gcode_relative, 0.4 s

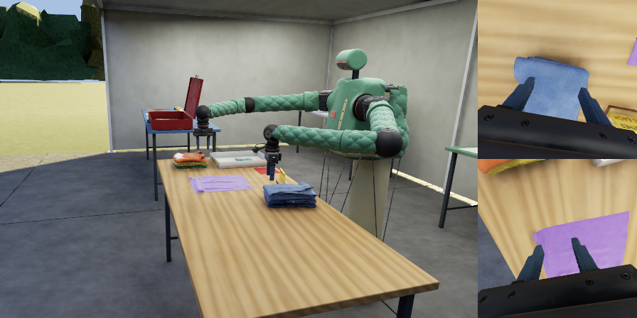R 937 -181 180, 0 0 -100, -100 0 0, 48. L 711 318 144, 0 0 -100, -22 -98 0, 76. Base. Camera 1352 1800 644, -30 -92 -25, -95 30 3

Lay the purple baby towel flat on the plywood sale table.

T2 G91 G1 X-10.7 Y7.0 Z-49.0 A0.0 B0.0 C0.3 S75.8
